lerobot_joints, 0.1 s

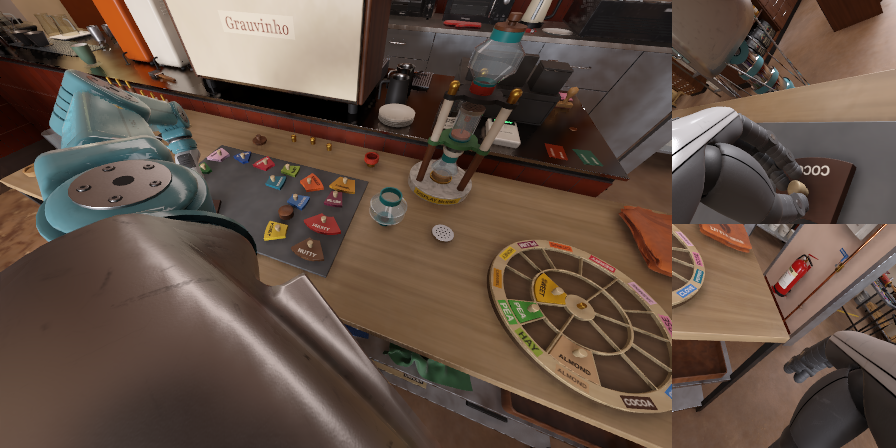R joints -6 49 49 139 56 -108 28, 328 -460 202, 0 0 -100, 94 -34 0, 96, tips 15 -12 123, 21 106 124, 4 106 125. L joints 86 97 -128 43 139 -97 -166, 100 680 41, 0 0 -100, 16 99 0, 13, tips 15 -33 124, 24 -61 125, 7 -60 125. Torso joints 313. Base. Head 52 52. Camera 113 59 522, 39 49 -78, 78 -62 0
{"right_j1.pos": -5.8, "right_j2.pos": 49.0, "right_j3.pos": 49.2, "right_j4.pos": 139.3, "right_j5.pos": 55.7, "right_j6.pos": -108.2, "right_j7.pos": 27.7, "right_grip.pos": 100, "right_thumb_x.pos": 15.0, "right_thumb_y.pos": -12.0, "right_thumb_z.pos": 123.1, "right_index_x.pos": 21.2, "right_index_y.pos": 105.6, "right_index_z.pos": 124.3, "right_middle_x.pos": 4.1, "right_middle_y.pos": 106.3, "right_middle_z.pos": 125.3, "left_j1.pos": 86.1, "left_j2.pos": 96.7, "left_j3.pos": -127.7, "left_j4.pos": 42.7, "left_j5.pos": 139.4, "left_j6.pos": -96.5, "left_j7.pos": -166.5, "left_grip.pos": 13, "left_thumb_x.pos": 15.1, "left_thumb_y.pos": -32.9, "left_thumb_z.pos": 124.1, "left_index_x.pos": 23.7, "left_index_y.pos": -61.0, "left_index_z.pos": 125.2, "left_middle_x.pos": 6.9, "left_middle_y.pos": -60.4, "left_middle_z.pos": 125.3, "t1.pos": 312.8, "forward.pos": 0.0, "left.pos": 0.0, "turn_left.pos": 0.0, "pan.pos": 51.7, "tilt.pos": 51.6}

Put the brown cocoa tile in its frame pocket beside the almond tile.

{"right_j1.pos": -5.9, "right_j2.pos": 49.0, "right_j3.pos": 49.2, "right_j4.pos": 139.3, "right_j5.pos": 55.7, "right_j6.pos": -108.2, "right_j7.pos": 27.7, "right_grip.pos": 100, "right_thumb_x.pos": 15.0, "right_thumb_y.pos": -12.0, "right_thumb_z.pos": 123.1, "right_index_x.pos": 21.2, "right_index_y.pos": 105.6, "right_index_z.pos": 124.3, "right_middle_x.pos": 4.0, "right_middle_y.pos": 106.3, "right_middle_z.pos": 125.3, "left_j1.pos": 85.5, "left_j2.pos": 94.9, "left_j3.pos": -131.6, "left_j4.pos": 40.9, "left_j5.pos": 143.5, "left_j6.pos": -95.4, "left_j7.pos": -168.4, "left_grip.pos": 8, "left_thumb_x.pos": 15.2, "left_thumb_y.pos": -34.9, "left_thumb_z.pos": 124.1, "left_index_x.pos": 23.7, "left_index_y.pos": -57.0, "left_index_z.pos": 125.2, "left_middle_x.pos": 6.9, "left_middle_y.pos": -56.4, "left_middle_z.pos": 125.3, "t1.pos": 312.8, "forward.pos": -0.1, "left.pos": 0.0, "turn_left.pos": 0.0, "pan.pos": 51.7, "tilt.pos": 51.6}
